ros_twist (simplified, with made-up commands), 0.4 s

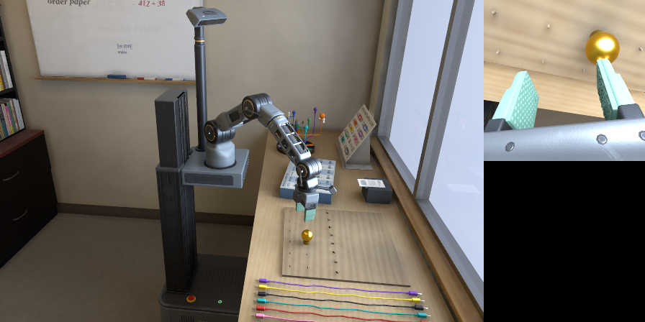R 457 -386 118, -1 1 -100, 42 -91 -1, 62. Base. Camera 371 -1690 896, -11 91 -40, 99 12 1

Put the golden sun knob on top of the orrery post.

twist: {linear: {x: 0.026, y: -0.092, z: -0.066}, angular: {x: -0.01, y: 0.00, z: -0.03}}
gripper: {position: 0.062}
cmd_vel: {linear: {x: 0.000, y: 0.000}, angular: {z: 0.000}}
